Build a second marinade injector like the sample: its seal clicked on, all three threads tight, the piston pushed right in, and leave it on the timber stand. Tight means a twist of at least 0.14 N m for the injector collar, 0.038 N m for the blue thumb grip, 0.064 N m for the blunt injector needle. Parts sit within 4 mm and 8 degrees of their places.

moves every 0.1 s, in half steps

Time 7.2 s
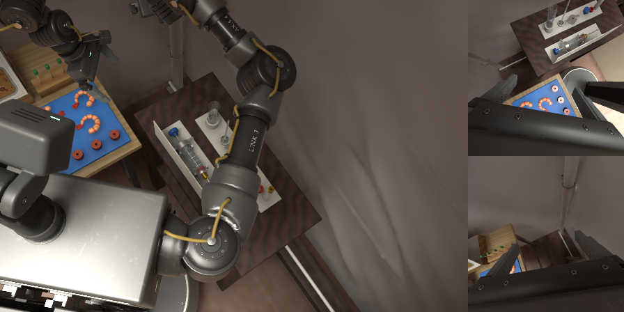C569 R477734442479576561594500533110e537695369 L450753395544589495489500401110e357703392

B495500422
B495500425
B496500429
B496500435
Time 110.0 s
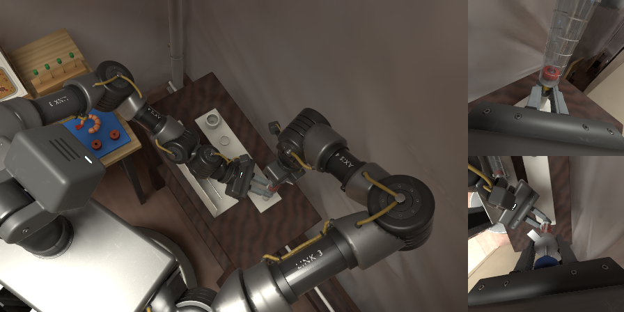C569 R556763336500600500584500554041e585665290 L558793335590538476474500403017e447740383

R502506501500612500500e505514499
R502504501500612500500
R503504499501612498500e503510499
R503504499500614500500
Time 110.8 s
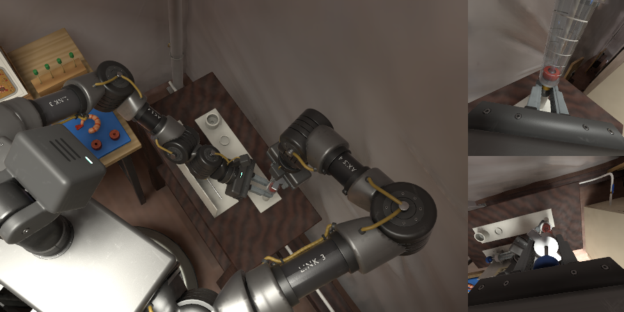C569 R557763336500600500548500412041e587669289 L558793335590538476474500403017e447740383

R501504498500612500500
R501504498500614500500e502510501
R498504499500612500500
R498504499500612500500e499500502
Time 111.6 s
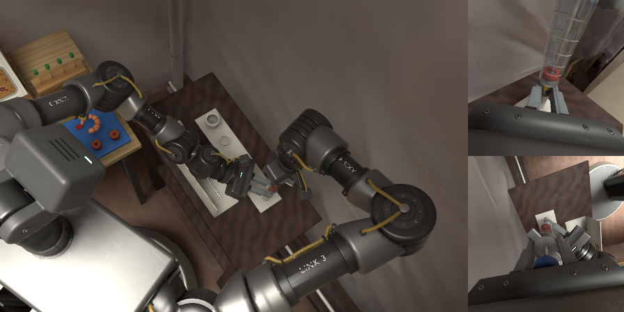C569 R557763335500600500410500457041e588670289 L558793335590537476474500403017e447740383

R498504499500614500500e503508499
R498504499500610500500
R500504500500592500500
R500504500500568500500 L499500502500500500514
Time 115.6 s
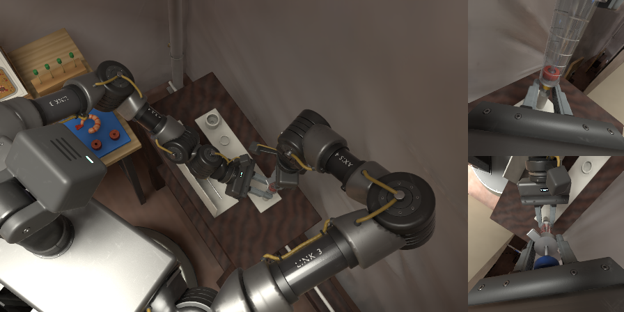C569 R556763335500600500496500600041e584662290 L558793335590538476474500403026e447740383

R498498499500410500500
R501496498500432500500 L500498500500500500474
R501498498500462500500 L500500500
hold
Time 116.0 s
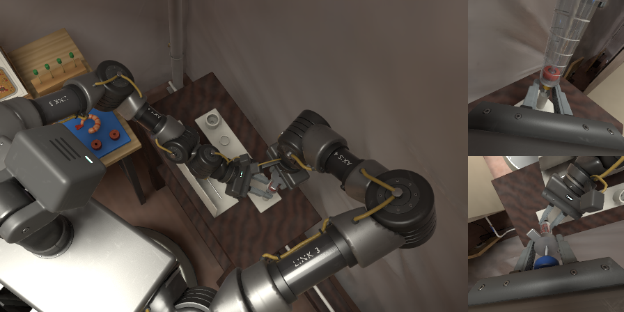C569 R556762335500600500448500585041e583659291 L558793335590538476474500403026e447740383

hold
hold
hold
hold
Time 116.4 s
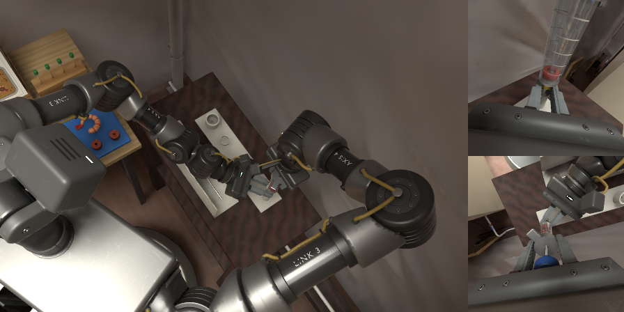C569 R556763335500600501447500585041e583660291 L558793335590538476474500403017e447740383

hold
hold
R500494500
R498490499
hold
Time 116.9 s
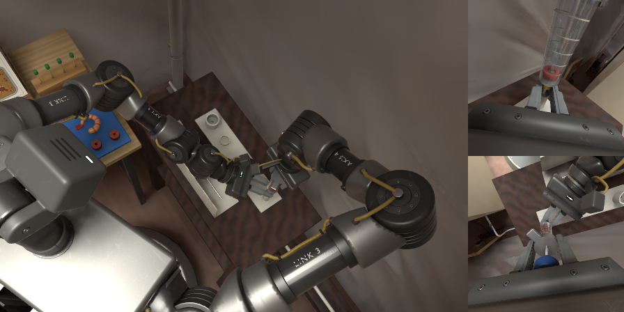C569 R556762335500600500447500585041e583659290 L558792335590537476474500403016e447740384

hold
hold
R500496500498524499500
R499498502500552500500
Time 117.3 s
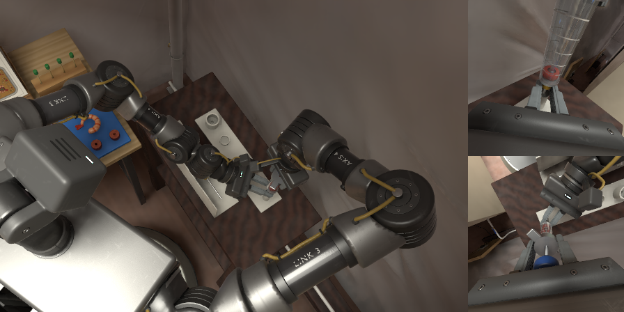C569 R556762335500600500458500591041e583659291 L558792335590537476474500403016e447740384

R499498502500580500500
R499500502500600500500
R500500500500608500500e503508499
R502500501500612500500
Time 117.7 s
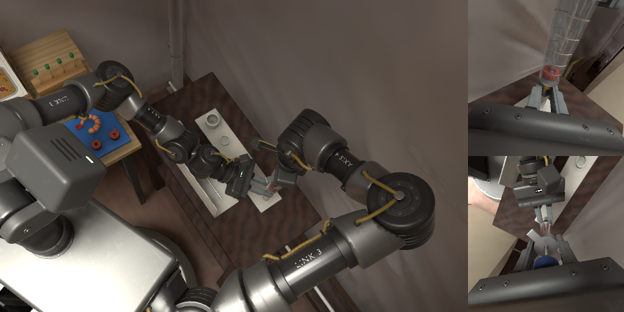C569 R556763335500600500528500596041e584662290 L558793335590537476474500403016e447740383

R502500501500612500500
R500498500500612500500e505512499
R500498500500610500500
R500498500500612500500e503506499
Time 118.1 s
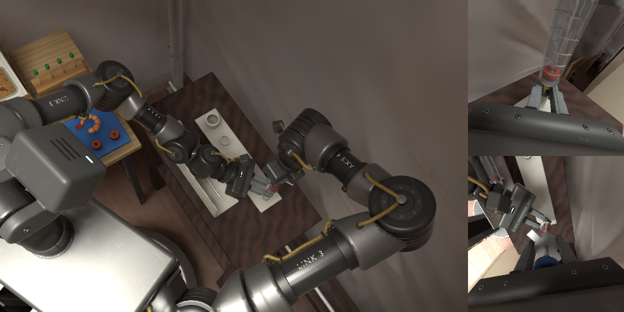C569 R556763336500600500589500545041e585664290 L558793335590538476474500403016e447740383

R500500500500612500500
R502498501501612498500
R502498501501612498500
R503498499500612500500e502504497
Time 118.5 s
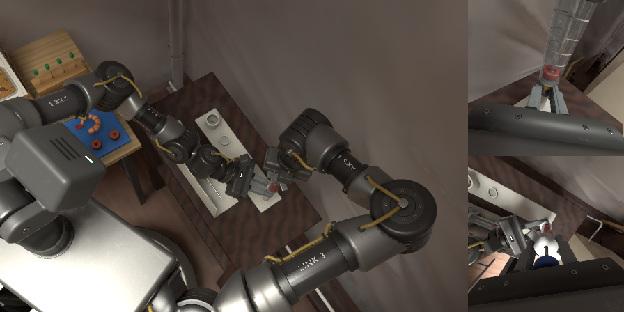C569 R557763336500600500594500466041e587667289 L558793335590538476474500403016e447740383

R501498498500610500500
R501498498500612500500
R498498499499612497500
R499498497498612499500e502508501
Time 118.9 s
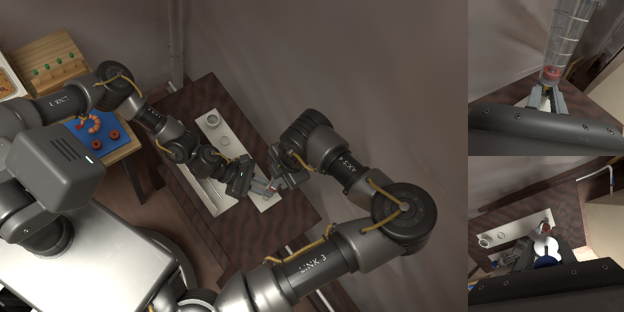C569 R557763336500600500539500408041e587669289 L558793335590538476474500403016e447740383

R499498497500612500500
R499500497500610500500
R499500497500610500500e503508499
R498498499500612500500e499498502
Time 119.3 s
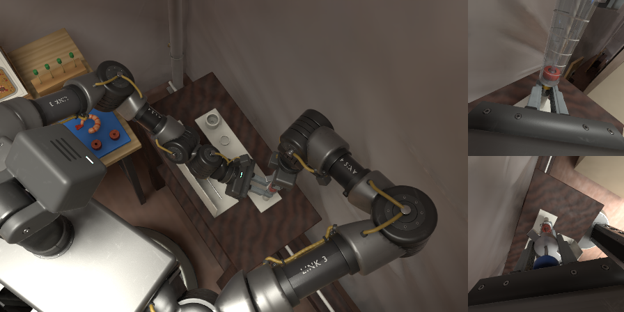C569 R557763335500600500460500408041e588671288 L558793335590538476474500403016e447740383

R498498499500612500500e493482503
R498498499500612500500
R497498501500612500500
R498498499500612500500e503508499
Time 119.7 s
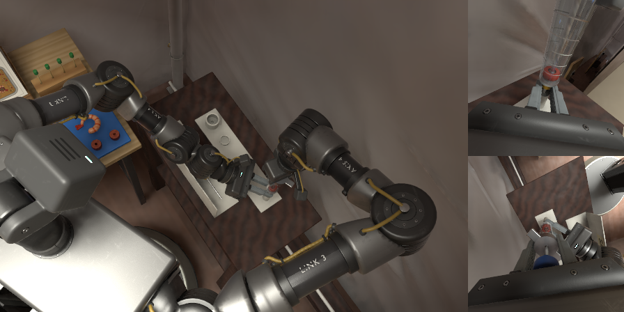C569 R557763335500600500406500467041e588670289 L558793335590538476474500403016e447740383

R498498499502612501500
R498498499502608501500e502506497
R497500501500592500500
R497498501500568500500 L498498499500500500515
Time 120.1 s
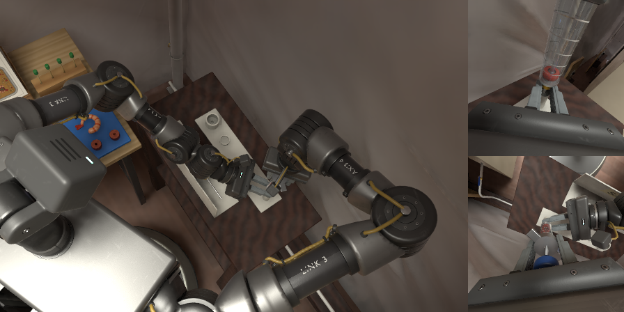C569 R556763335500600500407500537041e588672288 L558793335590538476474501403016e447740383

R499498502500538500500 L500498500500500500509
hold
hold
L498500499
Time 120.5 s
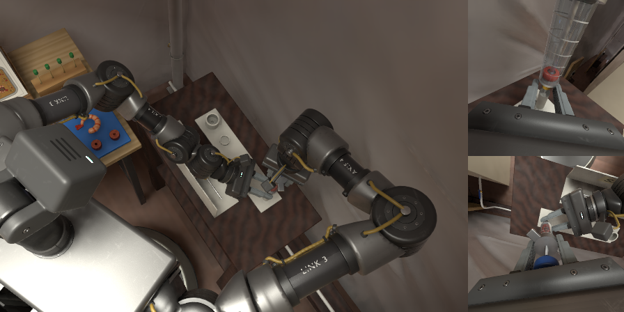C569 R556763335500600500412500547041e588672288 L558793335590538476474501403025e447740383

hold
R498498499500496500500
R498498499500476500500
R500498500501450498500
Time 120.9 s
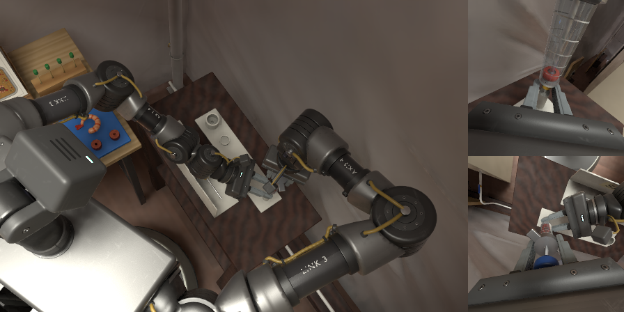C569 R556763335500600500407500536041e588672288 L558793335590538476474501403025e447740383

R501498498501422498500e498490499
R501498498500402500500
R500498500500392500500e493486503
R502498501498388499500
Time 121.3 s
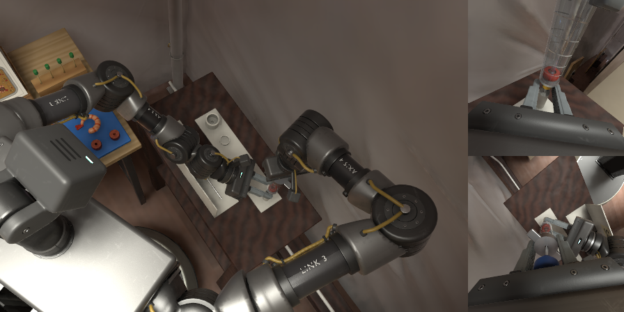C569 R557763335500600500406500465041e588670288 L558793335590538476474501403025e447740383

R502496501500388500500
R500498500500390500500
R500498500501390498500e496488502
R500498500501388498500
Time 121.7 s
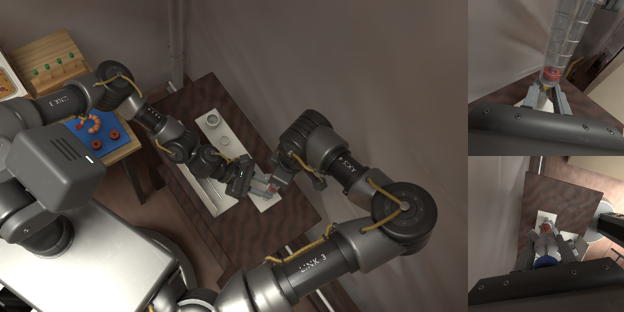C569 R557763335500600500461500408041e587668289 L558793335590538476474501403025e447740383

R499498502500388500500e493484503
R499498502500390500500
R501496503500390500500
R500498500500388500500
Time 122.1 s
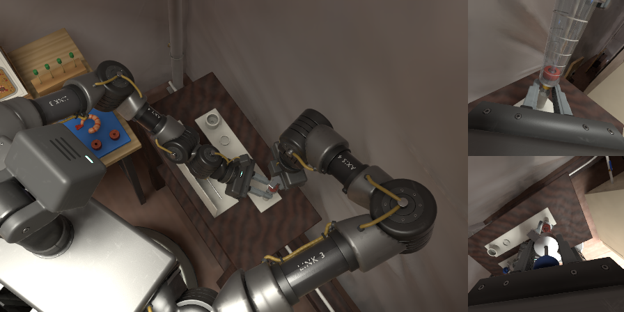C569 R557763336500600500540500408041e586666289 L558793335590538476474501403025e447740383

R500498500500388500500e492486505
R499498502500388500500
R499498502501388498500
R497498501501388498500e493488503
